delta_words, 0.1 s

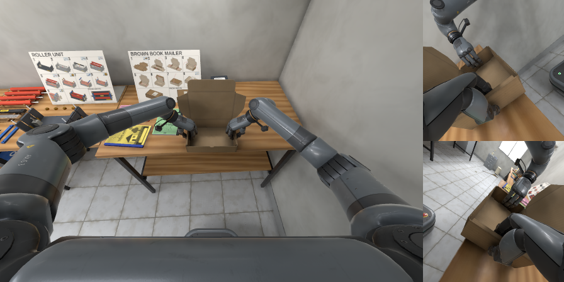R 124 613 471, 0 100 -1, -100 0 5, 3, tips 16 39 121, 25 58 124, 6 60 123, -14 61 120. L -121 615 470, 0 100 0, -100 0 -1, 3, tips 17 -38 122, 24 -58 124, 6 -58 123, -14 -59 118. Base. Head 0 54. Camera 648, 0 81 59, 100 0 0

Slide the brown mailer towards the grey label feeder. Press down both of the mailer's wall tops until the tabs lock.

R left 1 tipaway 0 close 3t505529485i498481492m500492497r500496498 L right 1 tipaway 0 close 3t504473487i499518492m500509495r499502499 B505500500
